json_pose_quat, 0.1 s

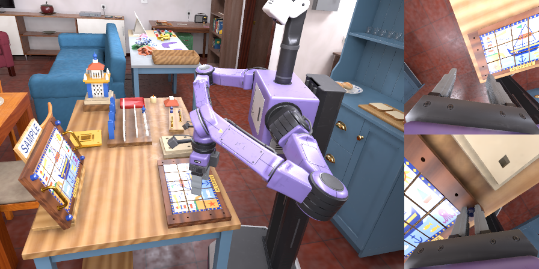R 332 -26 34, 0 0 -100, -26 -97 0, 16. L 341 363 192, 0 0 -100, -27 -96 0, 67. Base. Camera 359 1054 733, -2 -88 -48, -100 -2 6
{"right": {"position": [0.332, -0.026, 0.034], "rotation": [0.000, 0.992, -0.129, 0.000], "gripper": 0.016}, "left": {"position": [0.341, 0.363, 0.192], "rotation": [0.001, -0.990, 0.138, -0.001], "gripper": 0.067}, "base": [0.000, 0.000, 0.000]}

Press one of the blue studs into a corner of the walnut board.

{"right": {"position": [0.332, -0.026, 0.036], "gripper": 0.031}, "left": {"position": [0.340, 0.363, 0.192]}}
